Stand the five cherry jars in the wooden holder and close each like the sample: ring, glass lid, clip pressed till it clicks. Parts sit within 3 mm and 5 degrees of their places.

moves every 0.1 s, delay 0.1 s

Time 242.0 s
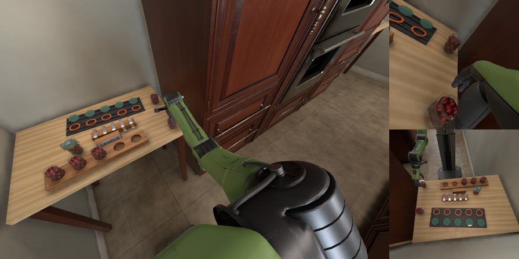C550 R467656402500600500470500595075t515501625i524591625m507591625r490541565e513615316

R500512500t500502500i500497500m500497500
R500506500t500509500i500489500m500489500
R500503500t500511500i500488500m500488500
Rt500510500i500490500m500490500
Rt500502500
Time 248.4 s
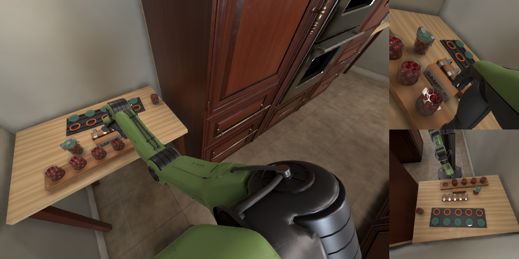C550 R411642366500600500417500556085t515497624i524597626m507597626r490540566e481608302

R546501518500512500500
R546502518500513500500
R540501516500512499500
R531501512500509499500
R519501507500506500500
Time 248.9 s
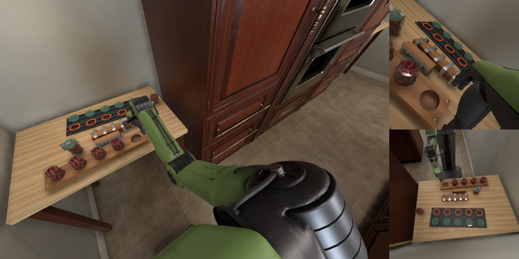C550 R432643374500600500430500572085t515497624i524597626m507597626r490540566e493616303

R508501504
hold
hold
hold
B503500501
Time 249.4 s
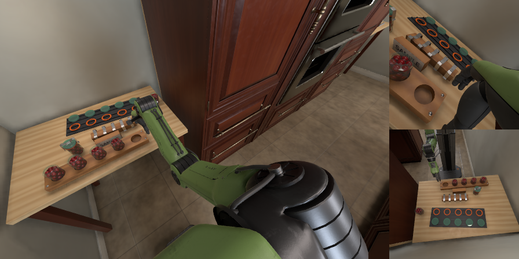C550 R434643375500600500432500574085t515497624i524597626m507597626r490540566e495617303

B513500501
R500500500 B527500503
B541500504
R497504504499500499500 B552500506
B560500506
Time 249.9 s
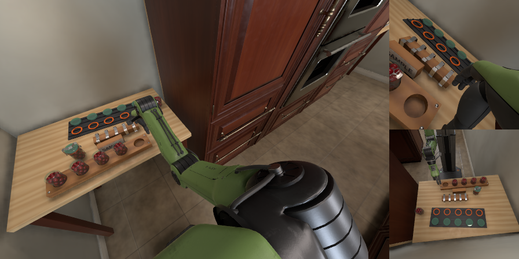C550 R434643375500600500432500574085t515497624i524597626m507597626r490540566e494617304

B564501507
B564501506
B560500505
B554500503
B544500504
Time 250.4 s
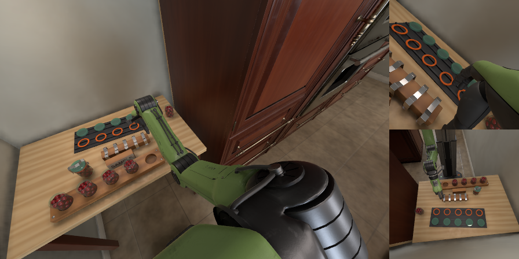C550 R435643375500600500432500574085t515497624i524597626m507597626r490540566e495617303

B532500504
B518500502
B506500505
B499500515
B498500532
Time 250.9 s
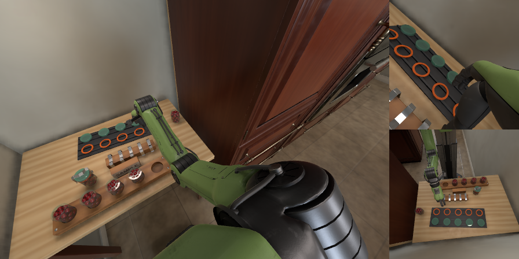C550 R434643375500600500432500574085t515497624i524597626m507597626r490540566e494617303

R499499499 B500500549
R497501501 B501500562
R497501501 B500500569
B500500571
B500500567
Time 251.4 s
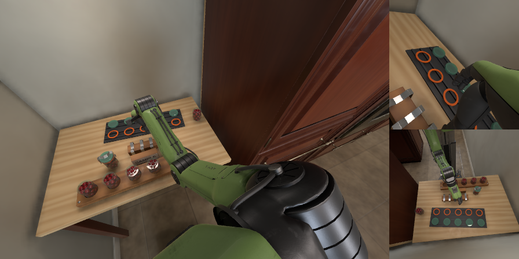C550 R434643375500600500432500574085t515497624i524597626m507597626r490540566e495617303

B500500559
B500500546
B500500530
R501500500 B500500513
R502500500
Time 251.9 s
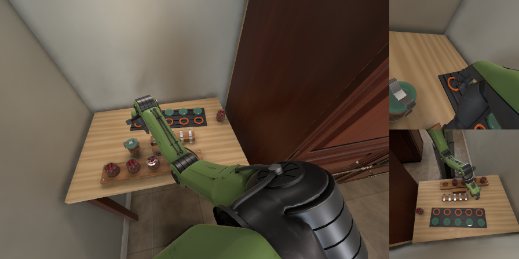C550 R434643375500600500432500574085t515497624i524597626m507597626r490540566e495617304

hold
hold
hold
hold
hold
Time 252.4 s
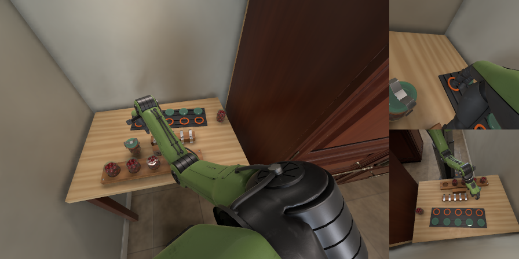C550 R435643375500600500432500574085t515497624i524597626m507597626r490540566e495617304

hold
R513500505500504500500
R527501511500509500500
R542503516500514500500
R551503519500517500500
R555502521500519500500
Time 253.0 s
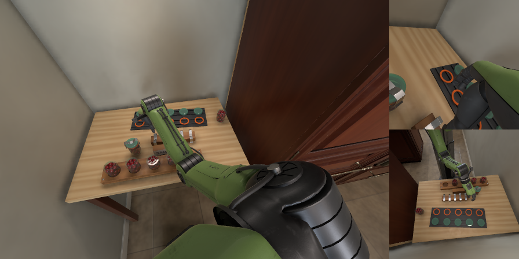C550 R447643380500600500444500583085t515497624i524597626m507597626r490540566e504621305

R555502521500520500500
R554503521500520500500
R553503521500520499500
R554503521500520499500
R553502521500520499500
